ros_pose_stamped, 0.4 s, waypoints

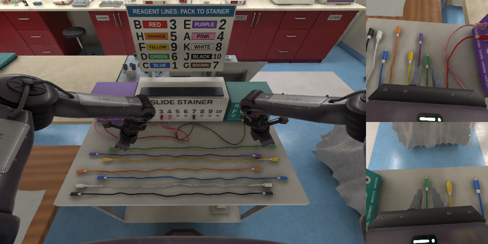R 525 -394 45, 3 -57 -82, -100 -6 0, 24. L 509 294 44, 3 58 -82, 100 -4 0, 24. Base. Head 0 50. Camera 134 -1 662, 64 0 -77, 0 -100 0
right_pose: {position: {x: 0.5247, y: -0.3938, z: 0.0452}, orientation: {x: 0.693, y: -0.655, z: 0.217, w: 0.208}}
right_gripper: {position: 0.0242}
left_pose: {position: {x: 0.5085, y: 0.2942, z: 0.0444}, orientation: {x: -0.686, y: -0.661, z: -0.220, w: 0.209}}
left_gripper: {position: 0.0242}
base: {forward: 0.0000, left: 0.0000, turn_left: 0.000}
head: {pan: -0.001, tilt: 0.874}

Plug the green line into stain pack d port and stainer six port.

right_pose: {position: {x: 0.5272, y: -0.4202, z: 0.0267}, orientation: {x: 0.692, y: -0.656, z: 0.217, w: 0.208}}
left_pose: {position: {x: 0.5095, y: 0.3246, z: 0.0266}, orientation: {x: -0.682, y: -0.667, z: -0.215, w: 0.209}}
base: {forward: 0.0008, left: 0.0001, turn_left: -0.001}
head: {pan: 0.001, tilt: 0.873}
